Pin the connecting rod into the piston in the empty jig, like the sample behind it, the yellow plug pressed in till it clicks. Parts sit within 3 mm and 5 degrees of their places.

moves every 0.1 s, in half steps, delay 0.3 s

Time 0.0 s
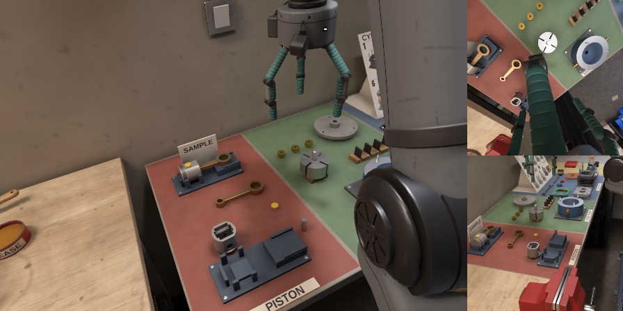C538 R527578385500600500591500541128e533494327

hold
R494506497
R485514491500502500460
R469528480500506500460
R451542468500510500460
R439554458500516500460
R432564452500518500460
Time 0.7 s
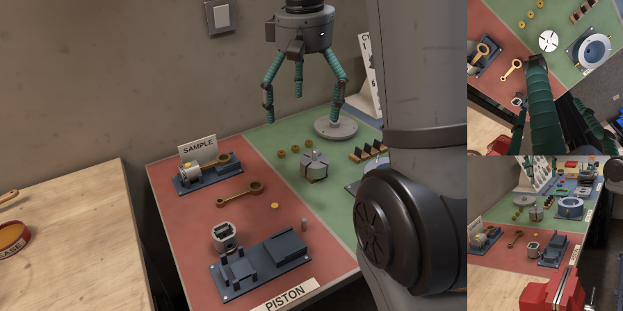C538 R525580384500600500592500539127e533494327

R428566452500520500463
R426568451500522500500
R428568452500524500500
R428566452500524500500
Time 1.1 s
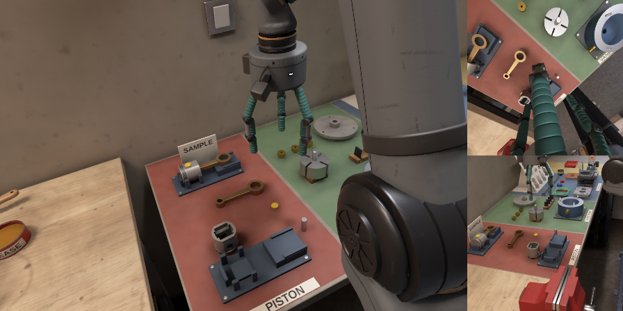C538 R509595373500600500597500526091e522492323

R428568452500522502500
R428568452500520502500
R433564455500518500500
R442560461500516500500
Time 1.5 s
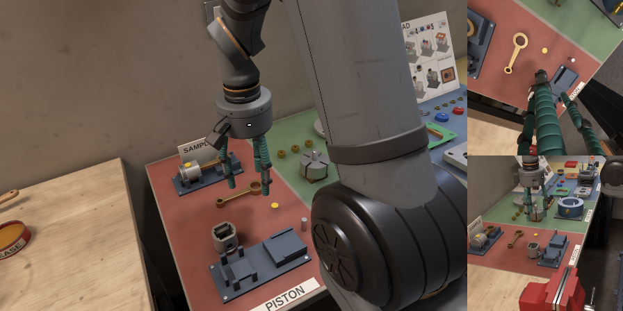C538 R494609363500600500599500510072e513494324

R457550471500512502500
R475534483
R489518492502502502500
R496506497
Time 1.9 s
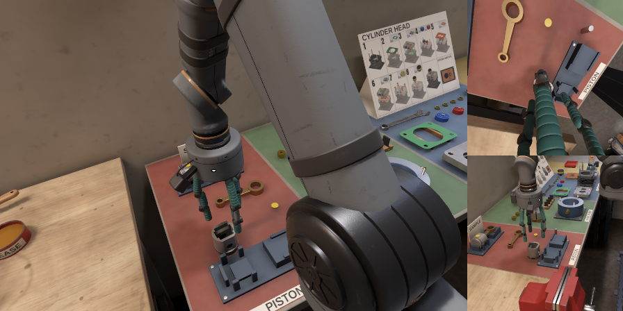C538 R481623353501600500600499497072e499499326

R500500500500500500500
hold
hold
R500504500
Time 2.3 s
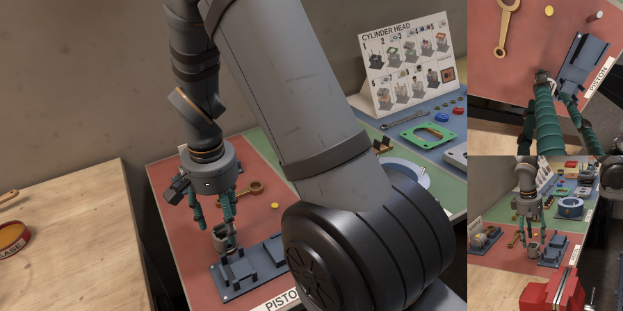C538 R478627352500600500600500495072e494501327

R500508500
R498516502
R498522502
R500522500
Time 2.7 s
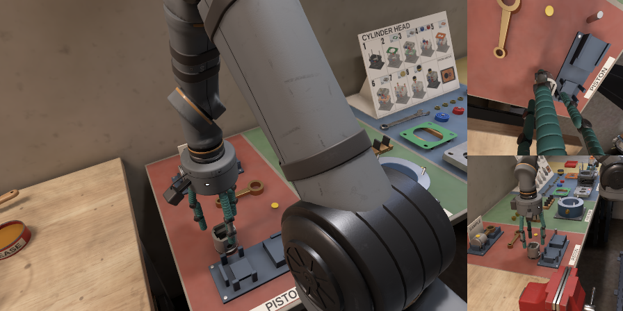C538 R478627352500600500600500495072e494502328

R500516500
R500508500
hold
hold
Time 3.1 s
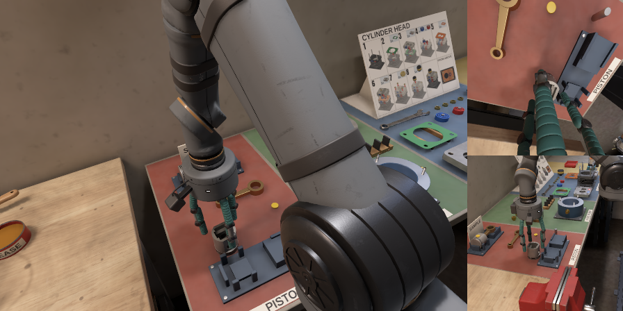C538 R478632352500600500600500495072e493504330

R500500500500500500472
hold
hold
hold
hold
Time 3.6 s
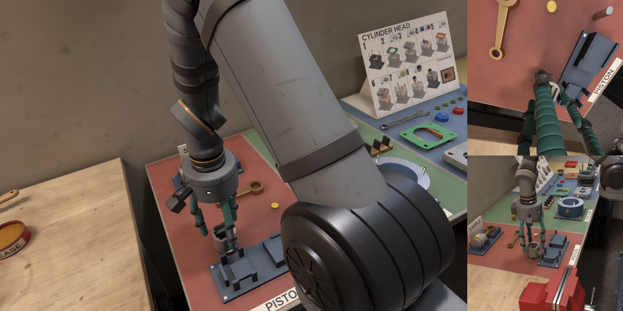C538 R478632352500600500600500495071e492505331

hold
hold
hold
hold
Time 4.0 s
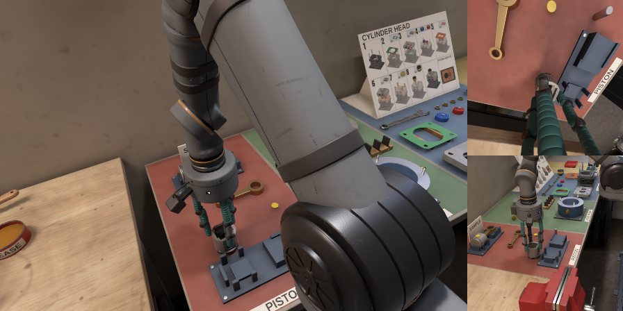C538 R478632352500600500600500495053e492505331

hold
R495494503500496502500
R488486510500490502500
R473482523500480500500
R461480533502470500500
R454492536502464500500
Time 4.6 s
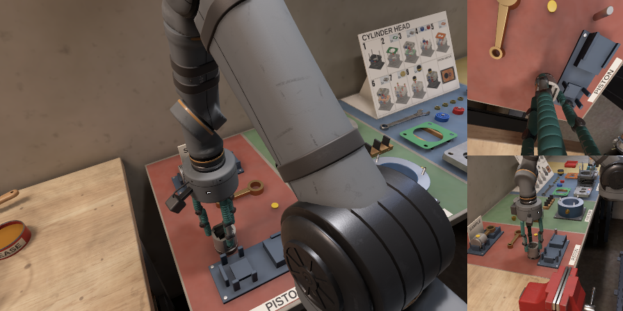C538 R477632352499600500600501497052e493505331

R459506535502466500500
R470514527500476500500
R483516515502486502500
R493510507502494502500
